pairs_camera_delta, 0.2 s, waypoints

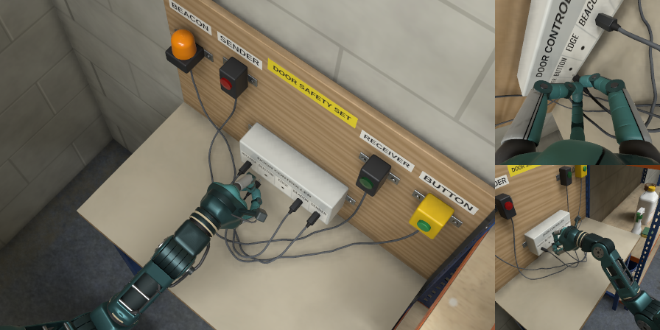R 9 47 1353, 51 -30 80, -38 76 53, 1, tips 0 1 142, 11 6 150, -11 6 150. Camera 1363, -1 -42 -91

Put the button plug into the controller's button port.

position x=+4 y=-2 z=+1 rotation rx=+0.2 ry=+0.1 rz=-0.6 grip=+14 thumb thumb_x=+0 thumb_y=+6 thumb_z=-4 index index_x=-30 index_y=-16 index_z=-25 middle middle_x=+29 middle_y=-17 middle_z=-25
